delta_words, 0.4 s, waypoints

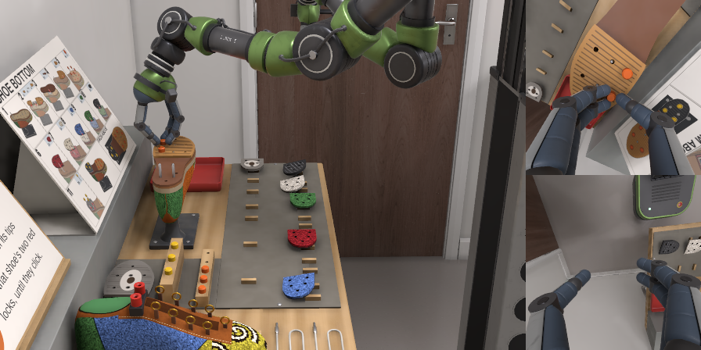R 112 466 1798, 0 100 0, -3 0 -100, 65, tips 0 -41 146, 12 40 146, -12 40 146. L -227 539 1394, 4 100 2, -87 4 -50, 6, tips 0 12 145, 12 -12 146, -12 -10 147. Base. Camera 710, -1 41 91, 100 1 0

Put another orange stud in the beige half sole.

R right 0 close 1t500500500i500500500m500500500 L right 0 open 6t500503500i500498500m500496500
